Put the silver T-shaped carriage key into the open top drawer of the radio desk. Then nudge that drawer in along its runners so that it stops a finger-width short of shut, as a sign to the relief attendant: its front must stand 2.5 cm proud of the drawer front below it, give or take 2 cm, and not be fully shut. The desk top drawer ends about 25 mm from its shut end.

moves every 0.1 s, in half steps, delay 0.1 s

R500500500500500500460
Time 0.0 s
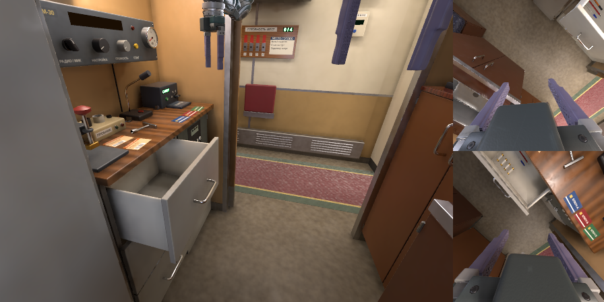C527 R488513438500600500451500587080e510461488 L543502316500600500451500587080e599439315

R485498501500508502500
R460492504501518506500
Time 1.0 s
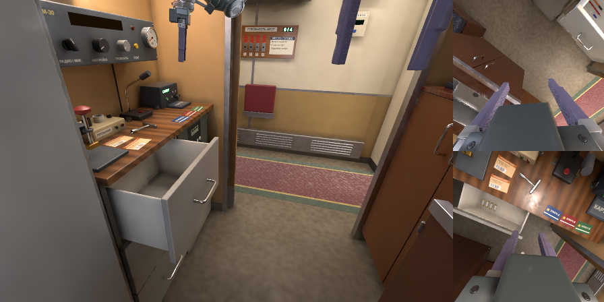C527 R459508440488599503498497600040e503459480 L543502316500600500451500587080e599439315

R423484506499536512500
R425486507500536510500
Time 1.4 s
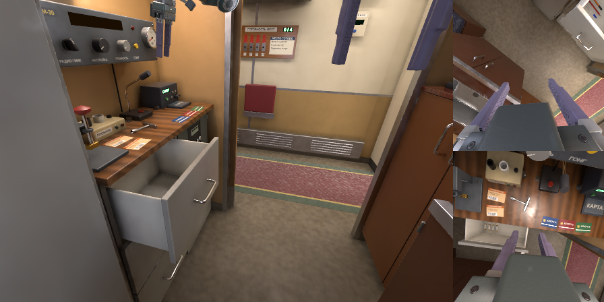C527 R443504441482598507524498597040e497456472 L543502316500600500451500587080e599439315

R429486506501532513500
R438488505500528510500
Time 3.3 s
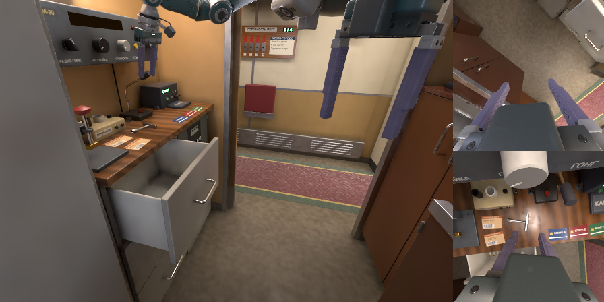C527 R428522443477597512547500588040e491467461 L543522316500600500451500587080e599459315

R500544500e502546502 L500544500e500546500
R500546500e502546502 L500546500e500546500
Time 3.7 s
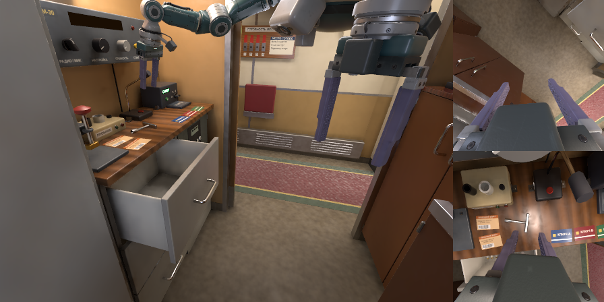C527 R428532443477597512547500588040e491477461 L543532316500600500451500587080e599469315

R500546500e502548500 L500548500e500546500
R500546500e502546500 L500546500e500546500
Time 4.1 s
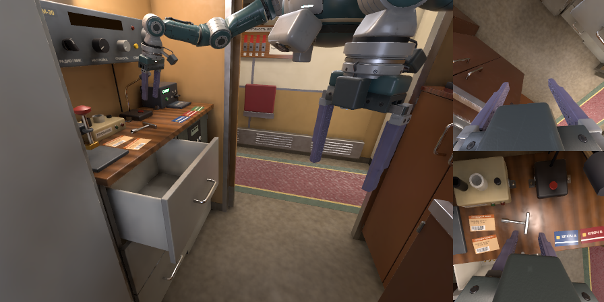C527 R428542443477597512547500588040e491487461 L543542316500600500451500587080e599479315

R500546500e500546500 L500546500e500546500
R500544500e500546500 L500544500e500546500
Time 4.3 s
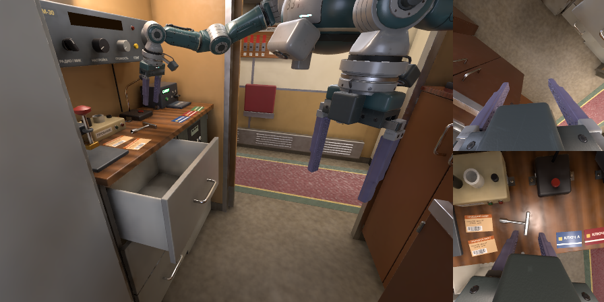C527 R428547443477597512547500588040e491492461 L543547316500600500451500587080e599483315

R498544500e500546502 L500544500e500546500
R500542500e500546502 L500542500e500546500
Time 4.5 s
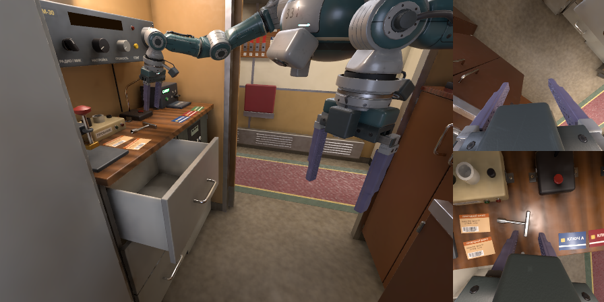C527 R428551443477597512547500588040e491496461 L543551316500600500451500587080e599488315

R500534500e499544504 L500532500e500542498
R500524500e500532502 L500522500e500528502
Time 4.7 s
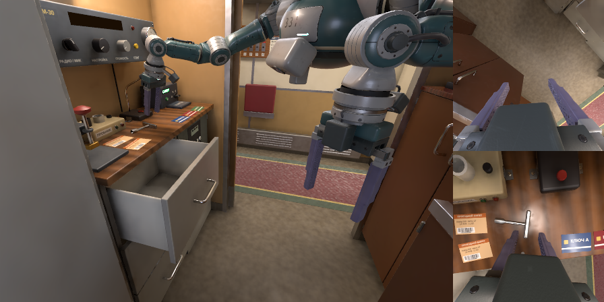C527 R428556443477597512547500588040e491501461 L543556316500600500451500587080e599493315

R500512500 L500512500e500514500
L500506500
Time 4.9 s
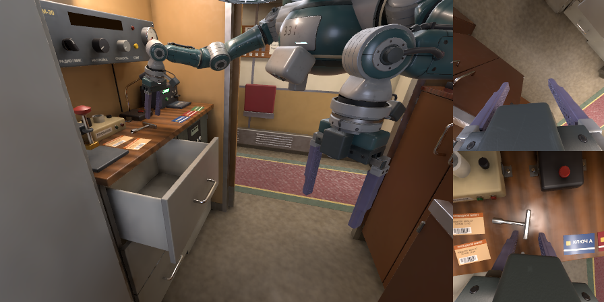C527 R428559443477597513547500588040e491505461 L543558316500600500451500587080e599497315

hold
L500502500
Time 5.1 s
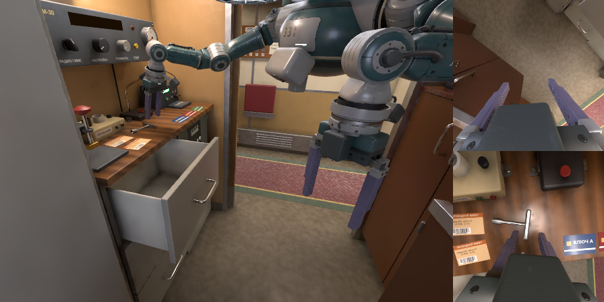C527 R428559443477597512547500588040e491505461 L543559316500600500451500587080e599497315

hold
hold
R501520494
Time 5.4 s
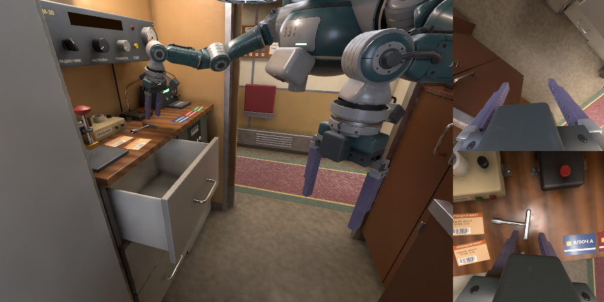C527 R428559443477597513547500588040e491505461 L543559316500600500451500587080e599497315

R502540488
R502550490
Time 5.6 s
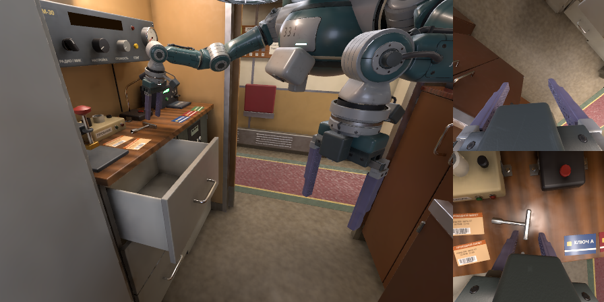C527 R428560443477597512547500588040e491506460 L543559316500600500451500587080e599497315

R500544498
R500528500
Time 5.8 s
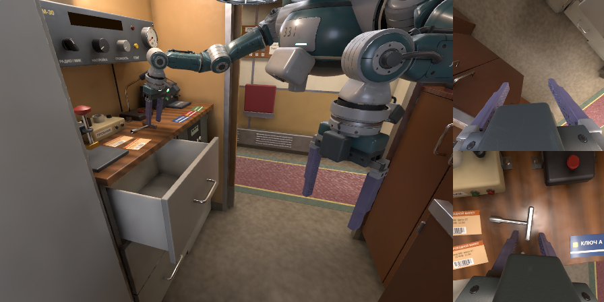C527 R429565441478597513547499588040e492507459 L543559316500600500451500587080e599497315

hold
R500502500
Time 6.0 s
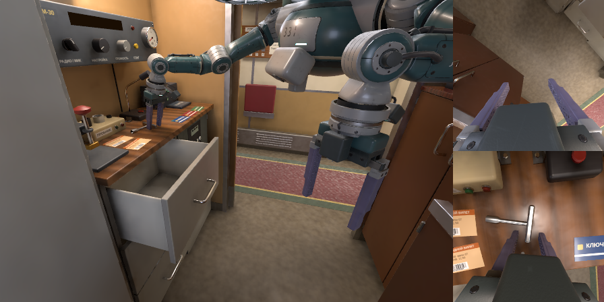C527 R429569442478597513547499588040e492507458 L543559316500600500451500587080e599497315

R500500500500500502460
hold
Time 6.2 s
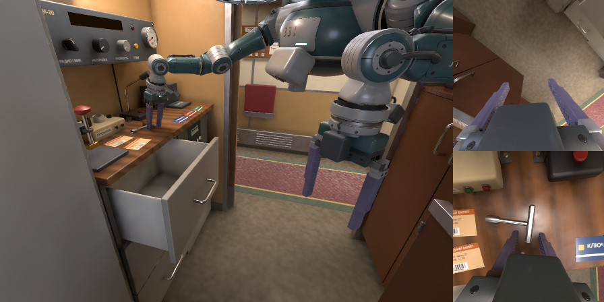C527 R429569441477597513547500588040e492507458 L543559316500600500451500587080e599497315

hold
hold
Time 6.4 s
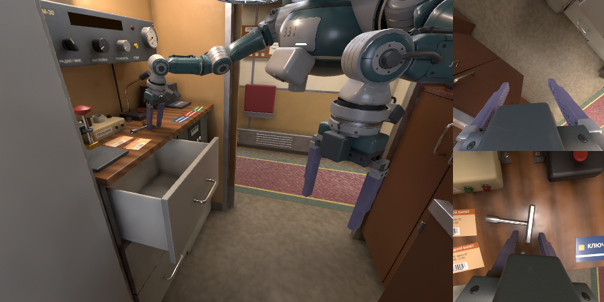C527 R429569441477596512547500588040e493508458 L543559316500600500451500587080e599497315

hold
hold
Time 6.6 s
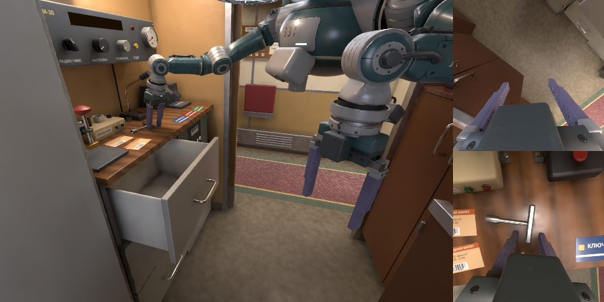C527 R429569441477596512547500588040e493508458 L543559316500600500451500587080e599497315

hold
hold
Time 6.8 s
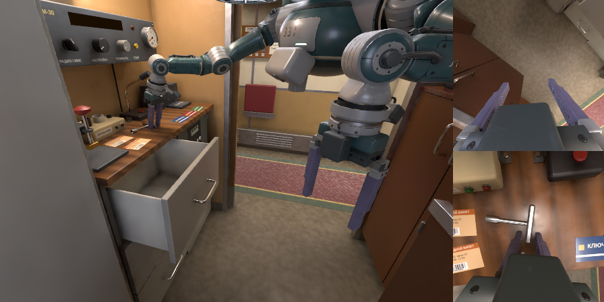C527 R429569441477596512547500588021e493508458 L543559316500600500451500587080e599497315

hold
hold
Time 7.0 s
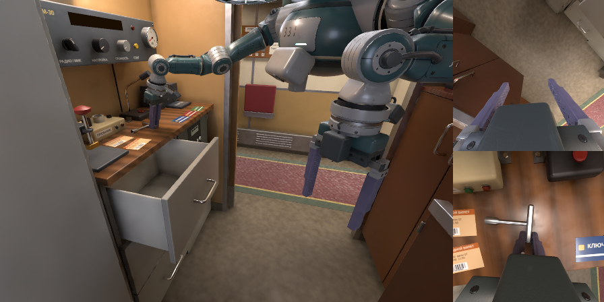C527 R429569441477596512547500588012e493508458 L543559316500600500451500587080e599497315

R500496500
R502474498498502498500
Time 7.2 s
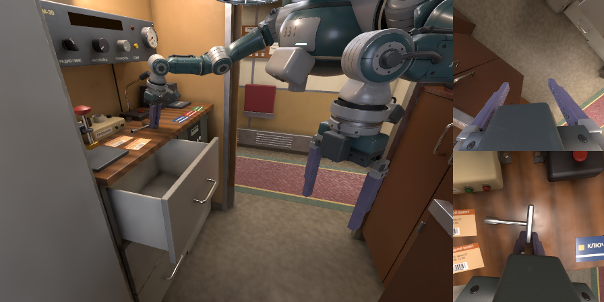C527 R429569441477596512547500588011e493508458 L543559316500600500451500587080e599497315

R507450497498506498500
R517448489496516499500
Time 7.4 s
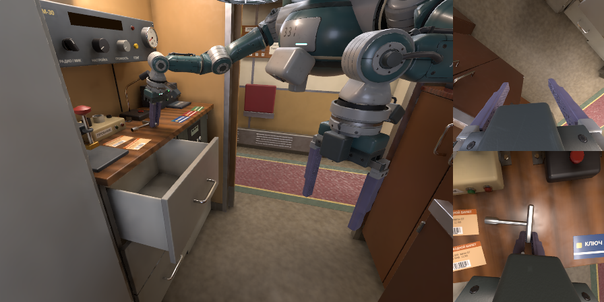C527 R429566441478597512548500588011e492508459 L543559316500600500451500587080e599497315

R530462482494528499500
R540480476495536497500
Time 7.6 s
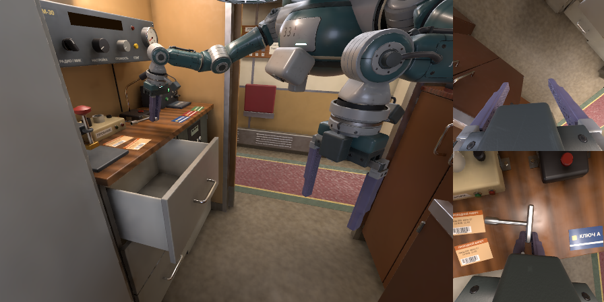C527 R431560440478597512554502584011e492507460 L543559316500600500451500587080e599497315

R542492474493538496500
R540500474493538496500
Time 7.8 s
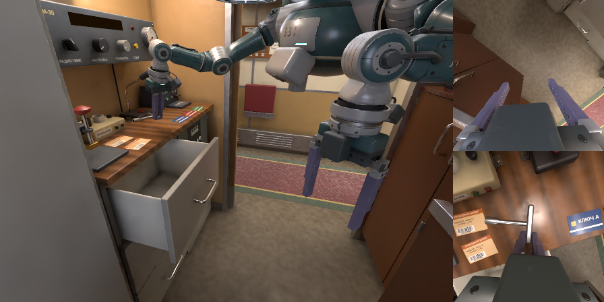C527 R436558437481597513565503576011e493508460 L543559316500600500451500587080e599497315

R540502476493536496500
R540502476493536496500
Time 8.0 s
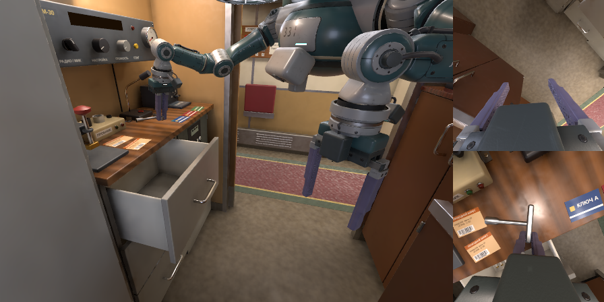C527 R440559435484598512575504566011e494510459 L543559316500600500451500587080e599497315

R540502476493538496500
R540504474493538496500
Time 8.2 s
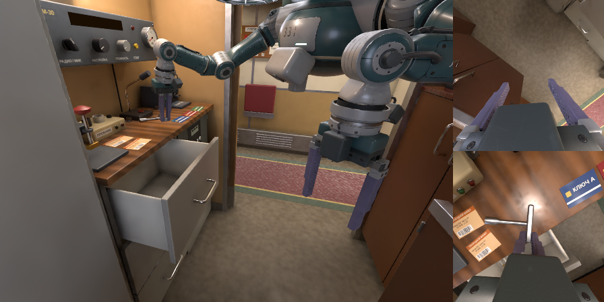C527 R444559432487598512583505555011e495512458 L543559316500600500451500587080e599497315

R540502474493536496500
R540502476493536496500
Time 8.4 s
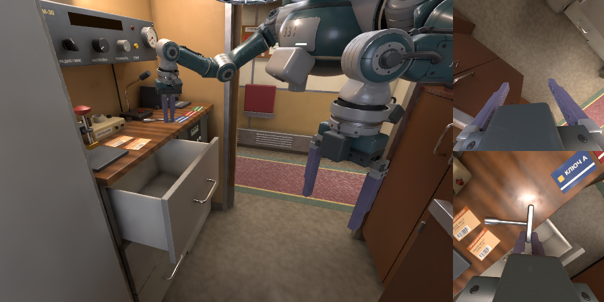C527 R448559429489599510590505543011e497514456 L543559316500600500451500587080e599497315

R540502476493538496500e512514490
R540502474493538496500e506508501
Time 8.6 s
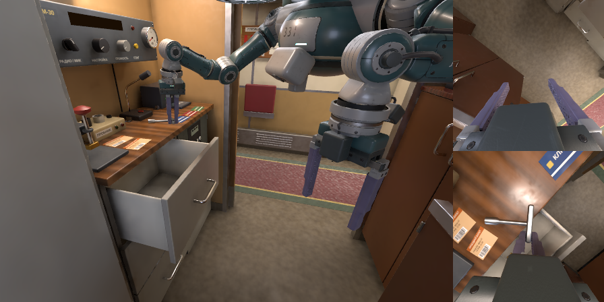C527 R453559427492599509595505531011e498516455 L543559316500600500451500587080e599497315

R541502472493536496500e500502510
R540502474493536496500e499500514
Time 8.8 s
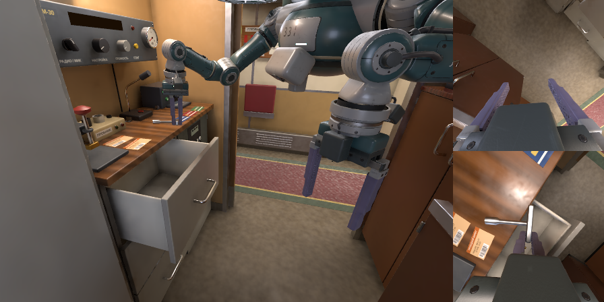C527 R457559424494600507598505517011e499517455 L543559316500600500451500587080e599497315

R540502476493538496500e499500512
R540502474493538496500e500502508
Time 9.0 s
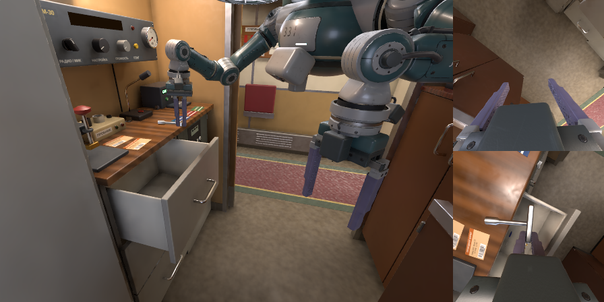C527 R461560421496600505600504504011e499517456 L543559316500600500451500587080e599497315

R540500474493538496500e503504507
R536500475493536496500e504506503
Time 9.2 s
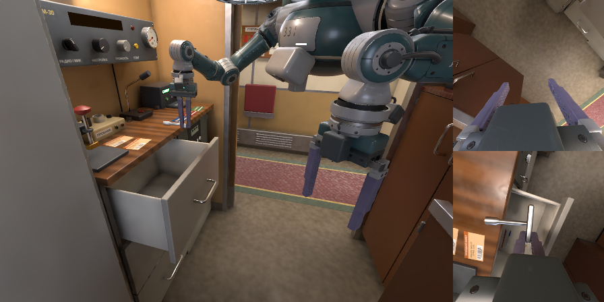C527 R465560418498600503599503490011e499518457 L543559316500600500451500587080e599497315

R531502480495530497500e506506501
R519500488496518497500e504504501
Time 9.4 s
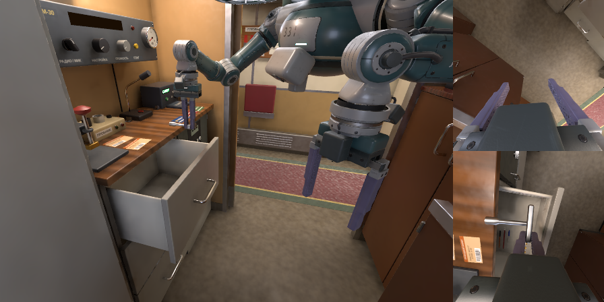C527 R469560416499600501597501478011e500518458 L543559316500600500451500587080e599497315

hold
hold
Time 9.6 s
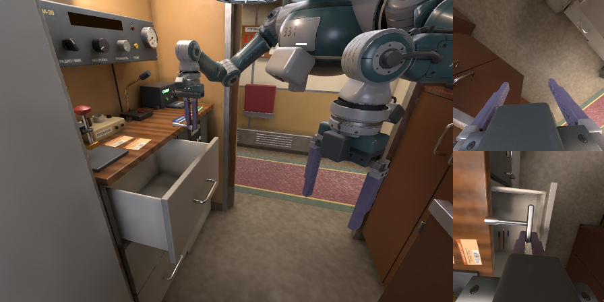C527 R471560415500600500596500473011e500519458 L543559316500600500451500587080e599497315

R498500500
hold
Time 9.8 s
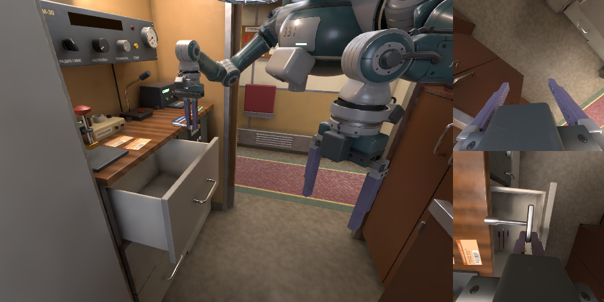C527 R471560415500600500596500473011e500519458 L543559316500600500451500587080e599497315

R500508500e500510500 L500508500e500510500
R500522500e500524500 L500524500e500524500
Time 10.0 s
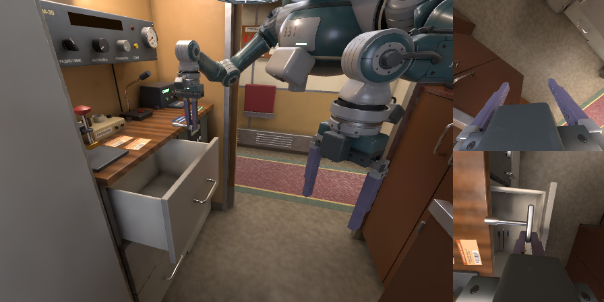C527 R471560415500600500596500473011e500519458 L543559316500600500451500587080e599497315

R500540500e500538500 L500540500e500538500
R500550500e502546500 L500550500e500546500
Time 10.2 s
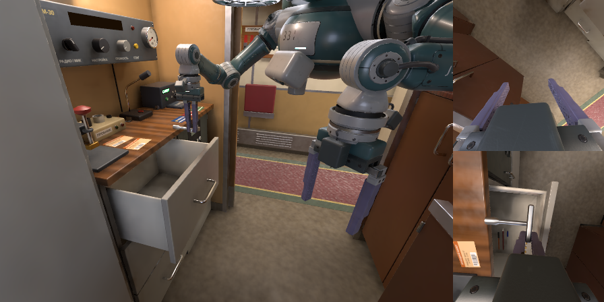C527 R471563415500600500596500473011e500521458 L543563316500600500451500587080e599499315

R500554500e504548501 L500554500e500548502
R500546500e502544500 L500548500e500544500
